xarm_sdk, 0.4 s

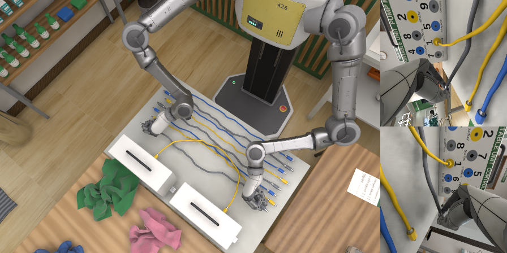R 637 -281 54, 13 -82 -56, 99 16 0, 1, tips 16 37 135, 18 62 136, 7 47 75, -11 44 66. L 661 335 54, 20 81 -56, -97 24 0, 2, tips 16 -37 134, 17 -62 136, 7 -48 75, -11 -44 66. Base. Camera 852 228 1252, -25 -26 -93, -56 83 -8
right.set_servo_cartesian([637.4, -280.6, 54.2, 180.0, 55.9, 99.3])
right.set_gripper_position(11)
right.move_thumb(16.3, 37.3, 134.6)
right.move_index(18.3, 62.3, 136.4)
right.move_middle(6.9, 47.4, 74.6)
right.move_ring(-10.7, 43.8, 66.5)
left.set_servo_cartesian([660.5, 335.1, 54.3, 179.7, 56.2, -104.3])
left.set_gripper_position(14)
left.move_thumb(16.3, -36.9, 134.4)
left.move_index(17.1, -61.9, 135.7)
left.move_middle(7.2, -47.6, 74.6)
left.move_ring(-10.6, -43.8, 66.1)
base.move(0.0, 0.0, 0.0)

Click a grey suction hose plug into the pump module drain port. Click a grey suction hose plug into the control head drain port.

right.set_servo_cartesian([644.6, -276.6, 61.5, 180.7, 56.5, 116.6])
right.set_gripper_position(0)
right.move_thumb(19.3, 57.3, 127.1)
right.move_index(21.1, 41.4, 127.9)
right.move_middle(6.9, 47.4, 70.6)
right.move_ring(-10.7, 44.8, 62.6)
left.set_servo_cartesian([668.5, 296.1, 63.5, 179.2, 56.7, -122.0])
left.set_gripper_position(0)
left.move_thumb(20.3, -69.1, 120.3)
left.move_index(23.3, -30.2, 119.4)
left.move_middle(7.2, -47.6, 69.8)
left.move_ring(-10.6, -44.9, 61.3)
base.move(0.2, 0.0, 0.0)
